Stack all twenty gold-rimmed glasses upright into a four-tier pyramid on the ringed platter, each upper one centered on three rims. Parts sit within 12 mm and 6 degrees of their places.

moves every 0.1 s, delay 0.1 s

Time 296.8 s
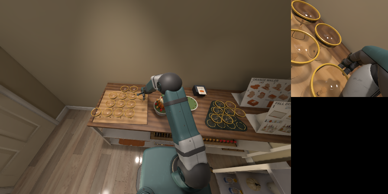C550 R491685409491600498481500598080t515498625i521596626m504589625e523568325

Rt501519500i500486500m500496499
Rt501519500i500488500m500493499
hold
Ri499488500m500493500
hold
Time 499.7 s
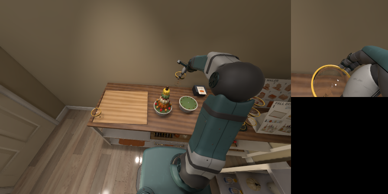C550 R576620410475595518560500580074t515504624i521593626m504593625e554539296

R555485487500510500500
R555485486500510500500
R555485485500510499500
R555485484500509499500
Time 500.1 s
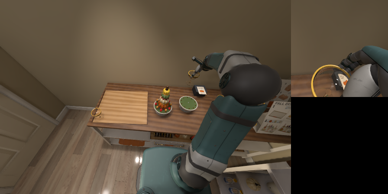C550 R599614405478595522571500570074t515504624i521593626m504593625e560539293

R554485483500510500500
R553486482500510500500
R554485482500509500500
R554485481500509499500
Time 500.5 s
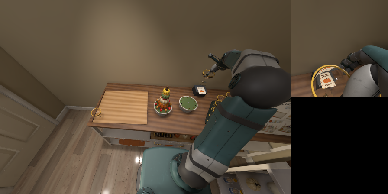C550 R621607398481595525581500559074t515504624i521593626m504593625e565539292

R553486481500509500500
R552486481500509500500
R553485481500509500500
R553485481500509499500
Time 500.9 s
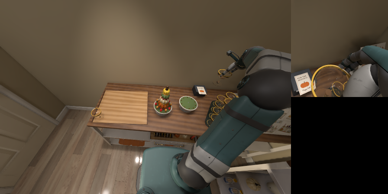C550 R644601391485595527588501548074t515504624i521593626m504593625e573542292

R553485480500509499500
R552486480500508500500
R552487481500508500500
R552491481500508499500
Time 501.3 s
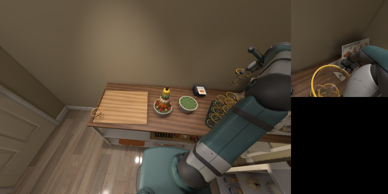C550 R669595383489595529594501535074t515504624i521593626m504592625e583548294

R549505482500507499500
R543522484500506499500
R529539489500504500500
R516550494501503500500
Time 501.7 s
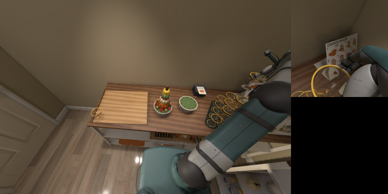C550 R684604378491595529596501528074t515504624i521593626m504593625e592556296

R506554497
R502553498500500499500
R500544499
R500530499
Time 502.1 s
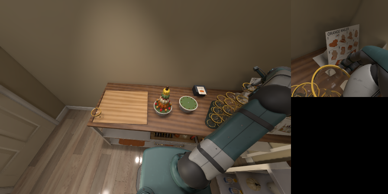C550 R686626377492595530596500527074t515504624i521593626m504592625e595558297

R499515499
hold
R500499500
hold
R500500500
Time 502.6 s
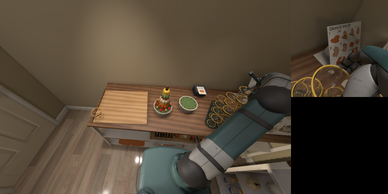C550 R686630377492595530596500527074t515504624i521593626m504592625e596559297

R500505500
R499511500
R499513500
R499511500
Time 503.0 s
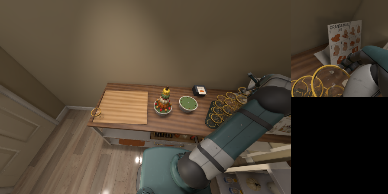C550 R686634377492595530596500527074t515504624i521593626m504592625e596560298

R499507500
R500502500
hold
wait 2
Rt500515500i500490501m501495500
